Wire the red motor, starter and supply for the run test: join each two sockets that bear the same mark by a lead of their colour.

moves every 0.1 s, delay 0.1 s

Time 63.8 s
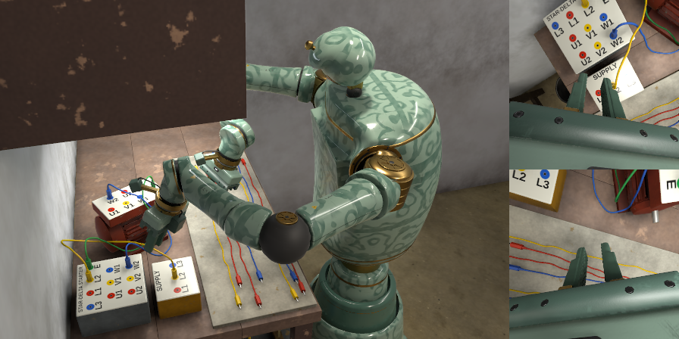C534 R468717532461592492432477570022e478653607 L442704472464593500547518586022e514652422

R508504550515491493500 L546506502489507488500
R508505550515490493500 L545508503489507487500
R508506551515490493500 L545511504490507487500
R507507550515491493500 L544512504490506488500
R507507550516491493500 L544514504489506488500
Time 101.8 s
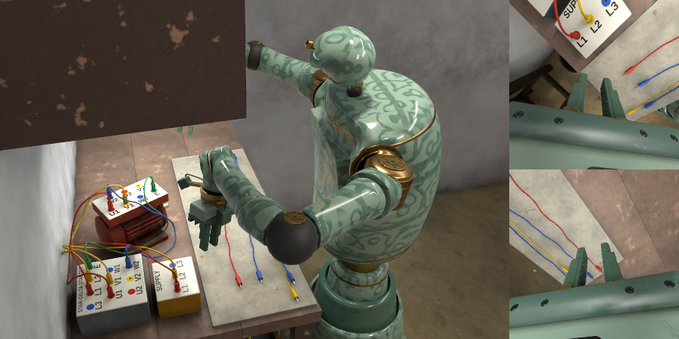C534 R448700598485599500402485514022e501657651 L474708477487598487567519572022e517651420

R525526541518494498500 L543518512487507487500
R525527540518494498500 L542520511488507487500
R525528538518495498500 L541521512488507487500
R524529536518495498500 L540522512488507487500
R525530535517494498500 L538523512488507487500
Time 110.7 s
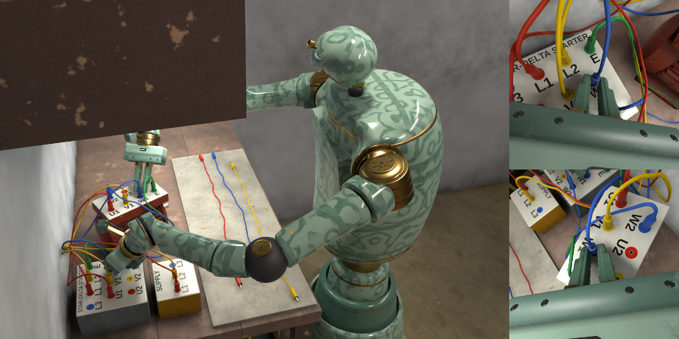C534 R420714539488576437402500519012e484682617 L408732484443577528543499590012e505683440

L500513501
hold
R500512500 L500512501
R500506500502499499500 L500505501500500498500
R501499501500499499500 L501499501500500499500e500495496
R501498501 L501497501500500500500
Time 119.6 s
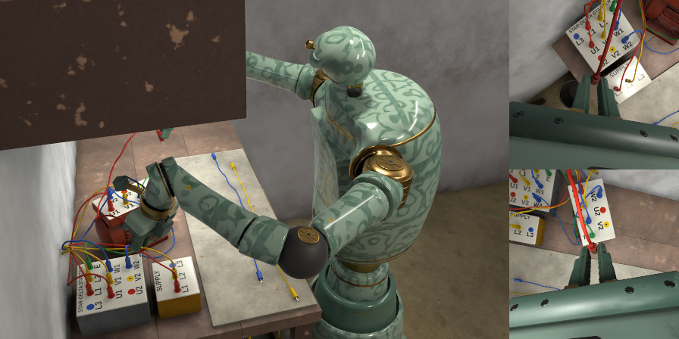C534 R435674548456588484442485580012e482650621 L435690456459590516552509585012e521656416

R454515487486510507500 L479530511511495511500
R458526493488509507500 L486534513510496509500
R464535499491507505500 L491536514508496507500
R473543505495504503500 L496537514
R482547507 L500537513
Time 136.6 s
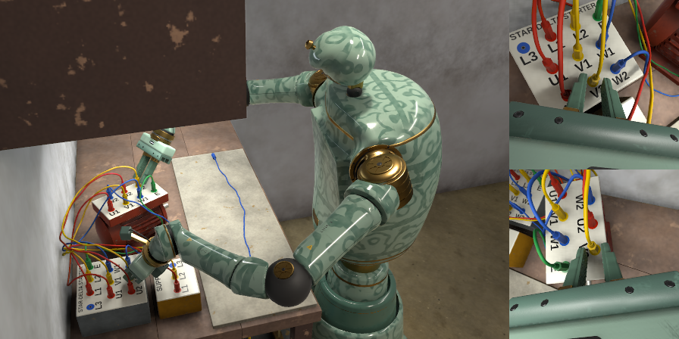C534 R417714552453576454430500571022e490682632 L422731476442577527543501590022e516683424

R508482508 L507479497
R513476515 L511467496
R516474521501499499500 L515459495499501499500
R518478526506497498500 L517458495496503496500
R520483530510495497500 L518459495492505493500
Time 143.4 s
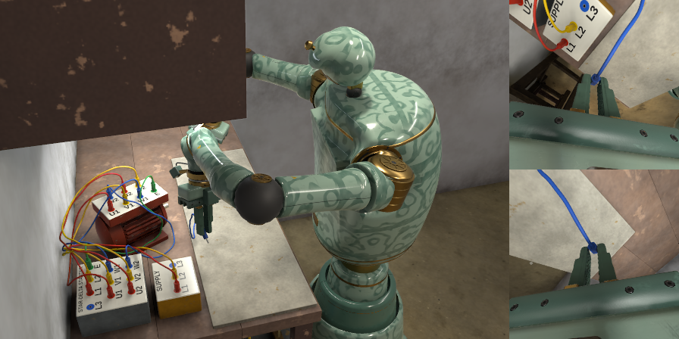C534 R461710589477593530411467533012e494660643 L467706488499597474575518564012e502645441

R493476456486511507500 L467476487510494511500
R492477455486510507500e486494476 L466478487511494511500
R492479454486510507500 L465480486511494510500
R492481453486510507500 L463481485510494511500
R491483452486510507500 L463483485510494511500
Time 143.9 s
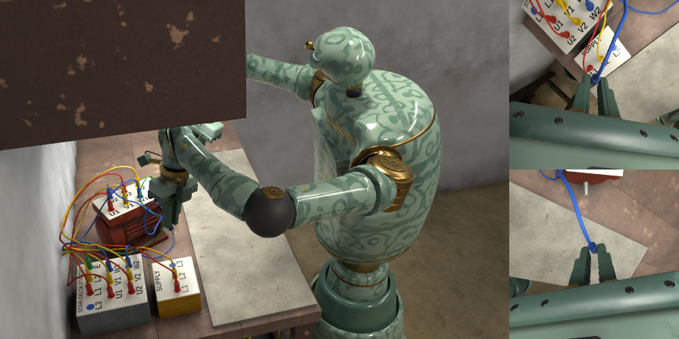C534 R456697564469594511425469559012e486654631 L448694480482598493563517576012e507646433

R491486451485511508500 L463486485511493511500
R491490451485511508500 L461490485511493511500
R491494450486510507500e490507468 L460494484510494511500
R490498449486510507500e491511465 L460499484510494511500
R490504450486510508500e493514465 L461506484511494511500
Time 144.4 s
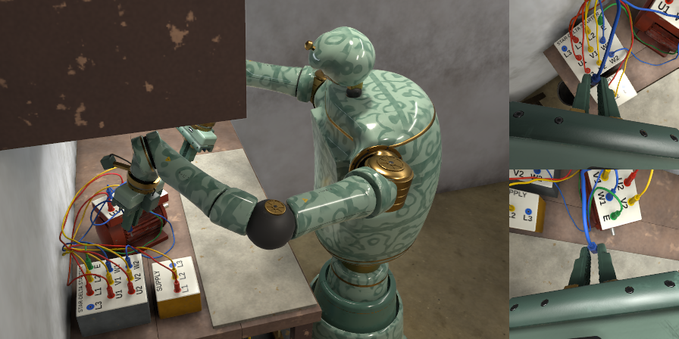C534 R451692537457590494443479579012e480653613 L426688471463593508549512586012e507652430

R491510451486511508500 L463512483511494512500
R492518453486511508500 L467520484510493512500
R493524455486510508500 L470527485510493511500
R495530459488508507500 L476533487509495509500
R498536463491506505500 L482537488507496507500
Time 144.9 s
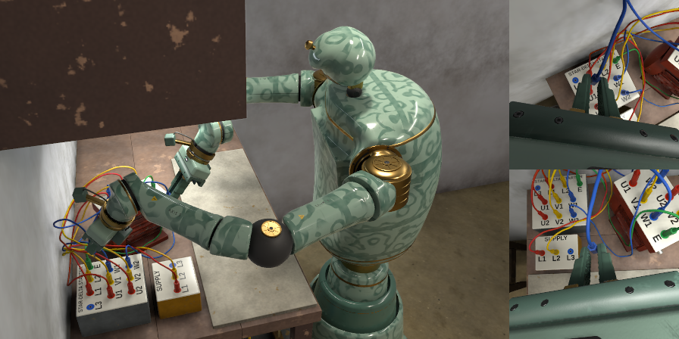C534 R446700510443580482463494593012e477662594 L408698462445581520537502593012e507663431

R500541468495503503500 L488540489504498505500
R502542473 L493541490
R504541479500500501500 L497538491
R505536485 L500532492
R505527490 L502523494
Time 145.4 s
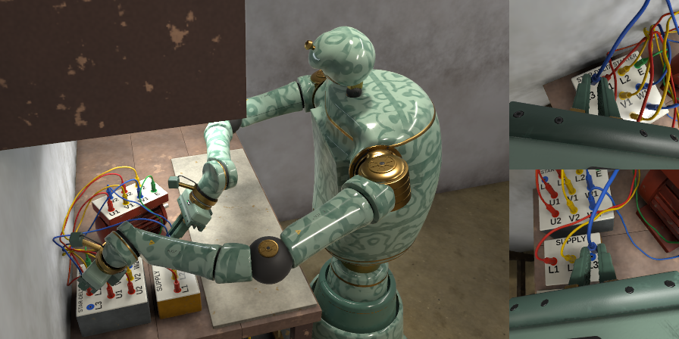C534 R447722495439577480467499594012e480677579 L403720455440577522535500594012e507676432

R504517495 L502514496
R502508499 L502506498
R501503500
L501500501
hold
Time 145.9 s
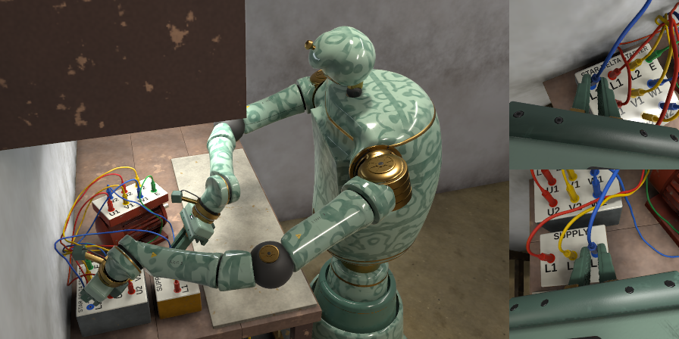C534 R448728492439577479467499594012e482682576 L403725453440577522535500594012e508680433

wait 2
R501502500499500500500 L501502501
R502506499 L502506501501500501500
R501507500 L502508500
R501507500 L501507499
R500507500 L500507500
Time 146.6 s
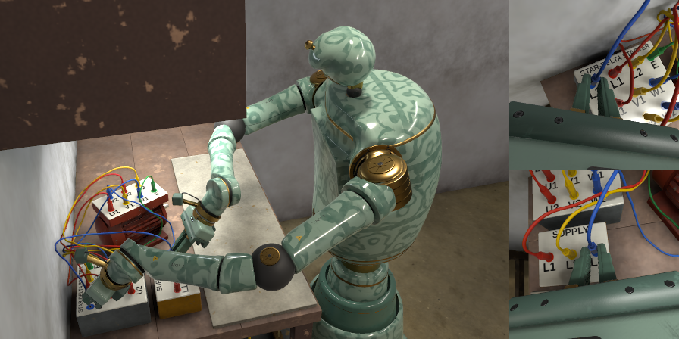C534 R448731492439576479467500594012e483683576 L404728454439576523535499594012e509681432

R500507500 L500507501
R501506500 L501505501
hold
hold
hold
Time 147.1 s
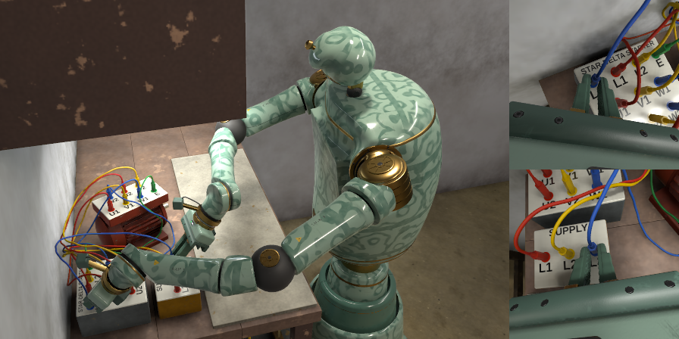C534 R448733492439576479467500594012e483685576 L404731454439576523534500594012e509682433

R501505501 L500505500500500498500
R501510501501500498500 L500509500
R500513500501500497500 L500512501499500498500
R500513500501500497500 L500513501499500498500
R501514500
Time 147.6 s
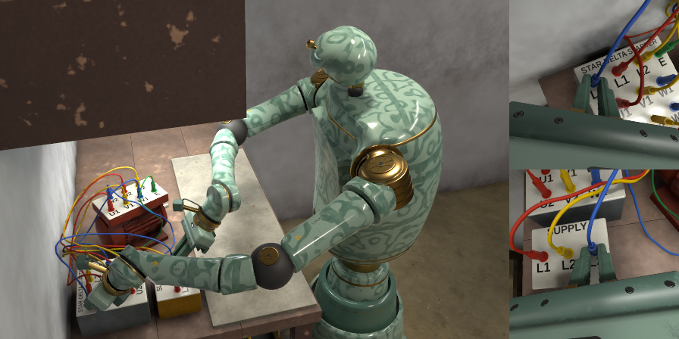C534 R448735492439576479467500594012e484686575 L403732454439576522534500594012e508683435

L500513500
hold
hold
R500505500501500498500 L500506500500500498500
R500499501500500499500 L501499500500500499500
R501497501 L501498500500501500500
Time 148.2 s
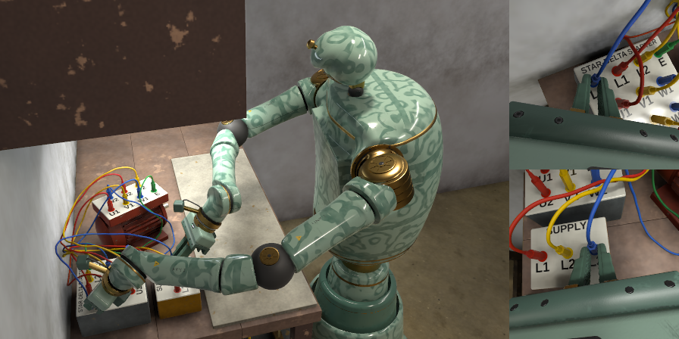C534 R448735492438576479467500594012e484686575 L403732454439576522534500594012e508683434

hold
L501498500500500500500
hold
R501499500
hold
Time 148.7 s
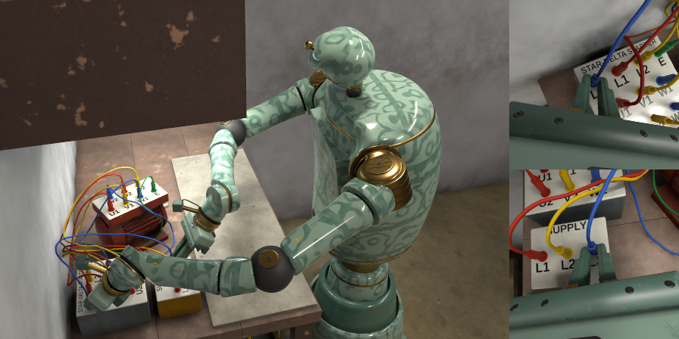C534 R448735492439577478467500594012e484686576 L403732454439576523535499594012e509683434

hold
hold
R501499501500500500510 L501498500500500500510
hold
hold
hold
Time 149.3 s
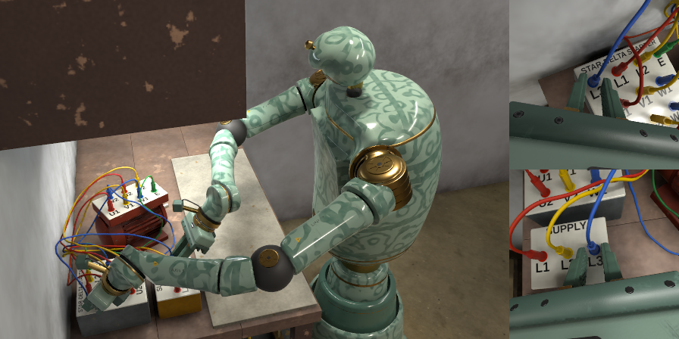C534 R448735492439577479467500594022e484686576 L404731453439576523535499594022e509683434

hold
R503493501 L503494500
R508485502 L508486498
R514475505 L514477497
R520468507 L520469495
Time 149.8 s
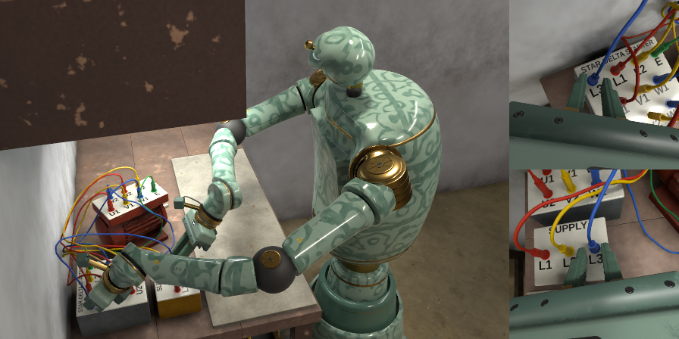C534 R449732493439577479467500594022e483685577 L405729453439576523535499594022e510682431

R524466508 L525466496
R526466508e494482503 L527467497
R528468509 L529469498
R530470510501500500540 L530471499500500499540
R530474509501500500540 L530473500500500500540
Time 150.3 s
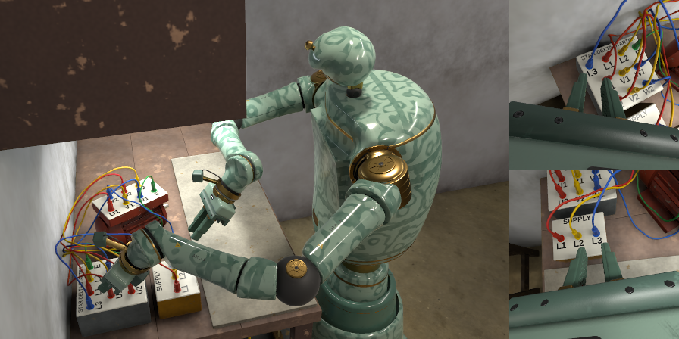C534 R462715497439576478467500594022e480677579 L418712451439576522534500594022e520675417

R527479508500500500540 L528478501501501500540
R520485506500500500513 L521485501
R513490505 L514491501500500499500
R507496503 L507495501
R503498501
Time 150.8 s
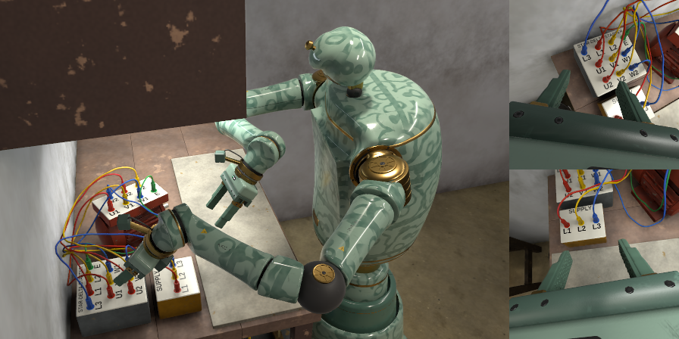C534 R475704501439576478466500594070e479668579 L431701451439576522534500594069e529671410

hold
hold
hold
hold
hold
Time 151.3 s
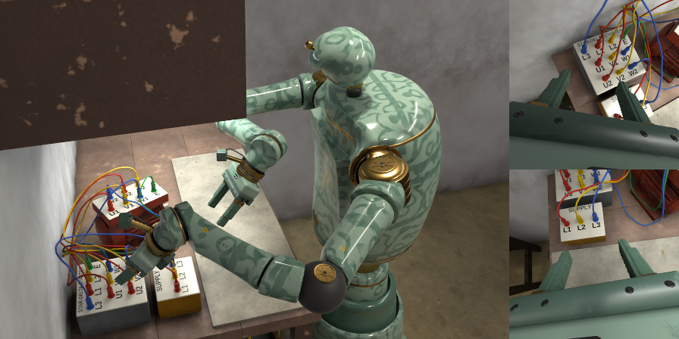C534 R476704501439576478466500594070e479667578 L431701451439576522534500594069e529670410

hold
hold
hold
hold
hold
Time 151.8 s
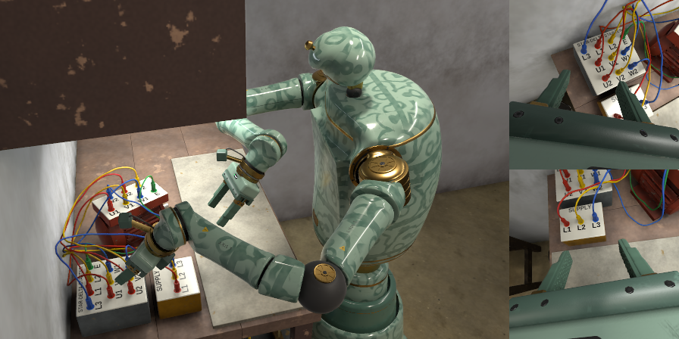C534 R475704501439576478466500594070e479667578 L431701451439576523534500594069e529670410

done
